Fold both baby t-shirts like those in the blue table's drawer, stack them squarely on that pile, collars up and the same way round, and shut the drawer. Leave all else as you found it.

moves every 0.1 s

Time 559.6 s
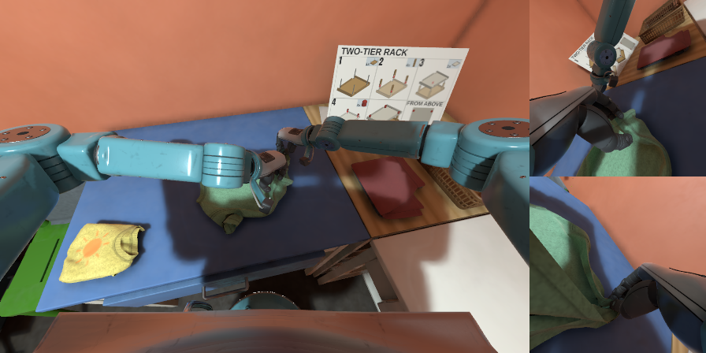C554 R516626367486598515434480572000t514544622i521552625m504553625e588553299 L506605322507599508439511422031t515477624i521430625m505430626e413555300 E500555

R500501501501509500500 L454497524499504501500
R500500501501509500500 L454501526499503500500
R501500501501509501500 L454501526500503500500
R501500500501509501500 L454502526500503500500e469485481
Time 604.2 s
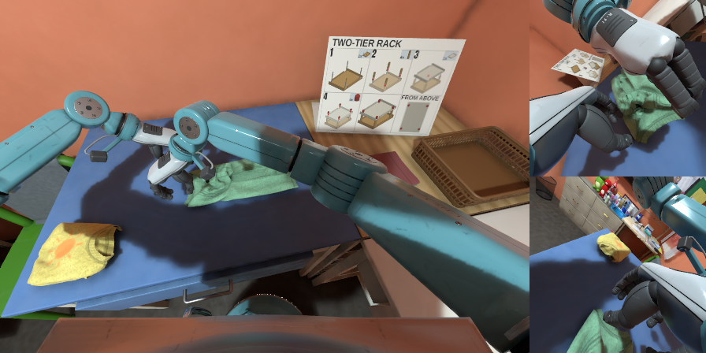C554 R444605314500600499402500480034t515523624i521571625m504571626e533563295 L440605340509600502404510473034t515477624i521428625m504428625e381563271 E500555

R500522500e497539498 L499522500e503538500
R500515500e497534500 L500515500e502534501
Re496524499 Le503525501
R500501499501500500500 L501500500501500500500
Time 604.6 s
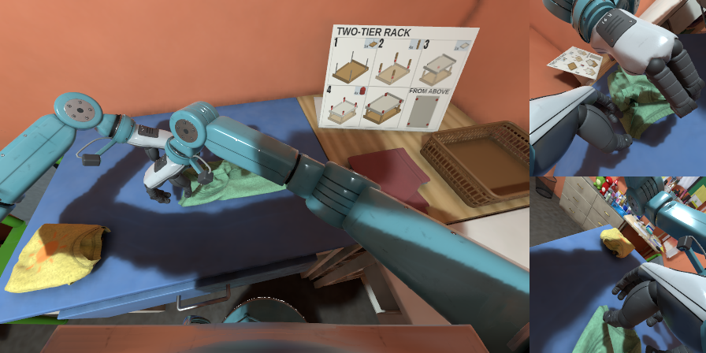C554 R445603310500600499402500480034t515523624i521571625m504571626e532569291 L440603336509600502404510473034t515477624i521428625m504428625e382568267 E500555

hold
R500501499 L500500499
hold
hold
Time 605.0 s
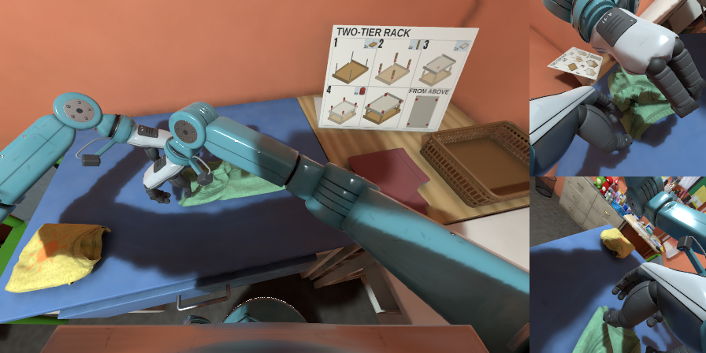C554 R445603310500600500402500480034t515523624i521571625m504571626e532569291 L440603336509600503404510473034t515477624i521428625m504428625e383568267 E500555

R500509499501502494500 L501511499500500499500i500501500m500501500
R500518498502503489500e490488502 L501521497500500497500
R499523499501503491500e494489503 L500525497
R500521500t501502500i500498500m500498500e499494503 L500521499t501498500i500502500m500502500
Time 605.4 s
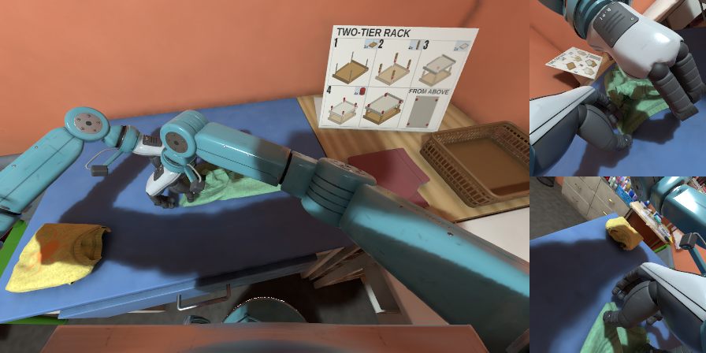C554 R445609310510599501402510483034t515523624i521571625m504571626e529566291 L440610335512599503404512473033t515478624i521429625m504429625e383571265 E500555

R502513501t501505499m500498499e503498503 L502513501t501495500i500503500m500501500
R503505501t500503500i500498500m500497500e505497504 L503505501t500499500m500502500
R504503501t500504499i500497499m500498499e505497504 L504504501t500496500i500503500
R505503501t501512497i500491498m500496499e505497504 L504504501t501486497i500508498m500505499
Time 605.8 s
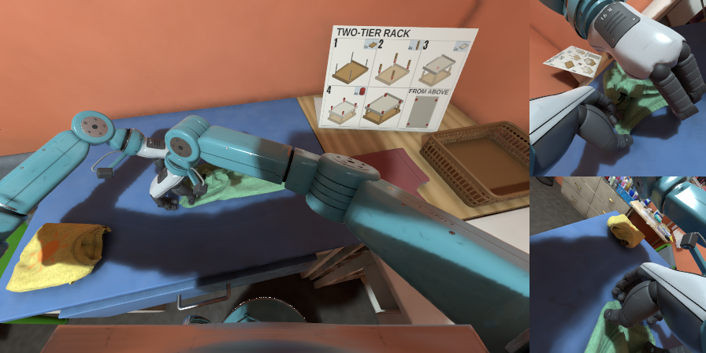C554 R446612310510599501402510484027t515527624i521569625m504568625e531565293 L441612336512599503404512473031t515478625i521433625m504432625e384572266 E500555

R505503502t502522493i499484496m500493497e505497504 L505504501500500499500t502475493i500514495m500508497
R505502502t503530488i499479493m500489496e505497504 L506504501t502472491i500515495m500509497
R504500501i499484494m500490497e505496504 L504502501t503475489i499516494m500510497
R503500500t502515494i500489496e504496504 L502501500t502483493
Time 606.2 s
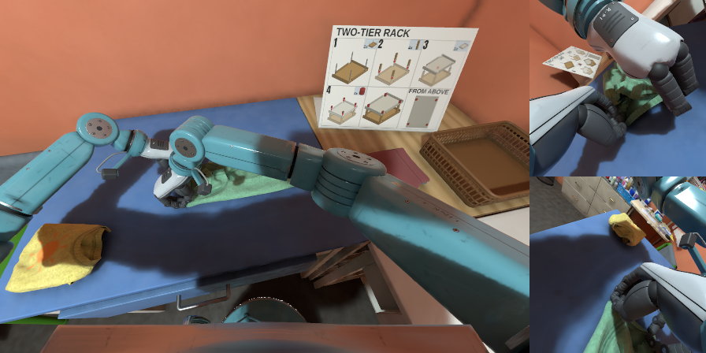C554 R447613311510599501402510484000t516550616i520555621m504557621e533564294 L443613336513599503405513473000t516455619i520444622m504442622e385573266 E500555

R502500500t502508497m501496500 Lt502484493i499513495m500506499
Rt502505499i500491498 Lt502489496i500512496
Rt501501501i499493498m500499501 L500501500t501494498i501510497m500503500
Rt502503500i499492498m500498501 Lt501492498i501511497m500504500
